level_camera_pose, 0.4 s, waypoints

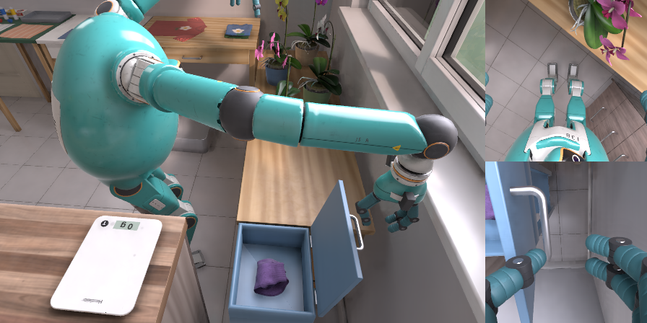R 289 524 363, -2 100 2, 100 2 -10, 34, tips 0 -26 145, 12 25 147, -12 25 147. L 6 284 1045, 0 100 0, 49 0 -87, 126, tips 0 75 145, 12 -74 147, -12 -74 147. Base. Camera 1505, -1 69 73, 100 1 0
R572631341498600502600502490034t500500500i500500500m500500500 L502571511500600500549500413126t500500500i500500500m500500500 B500500500

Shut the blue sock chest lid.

R571635342498600502599503490035t500500501i500501500m500501500
